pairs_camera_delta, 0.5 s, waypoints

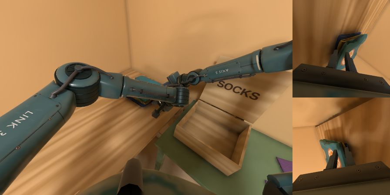R 114 -60 653, -50 14 86, 53 83 18, 23. L 32 11 570, -41 6 91, -54 -82 -18, 23. Base. Head -6 41. Camera 462, 0 -75 -66

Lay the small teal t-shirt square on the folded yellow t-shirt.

R: position x=+0 y=-36 z=-66 rotation rx=-10.0 ry=+10.0 rz=-10.7 | L: position x=-2 y=-36 z=-65 rotation rx=-10.4 ry=+9.9 rz=-10.6 | base forward=+0 left=+0 turn_left=+0.0
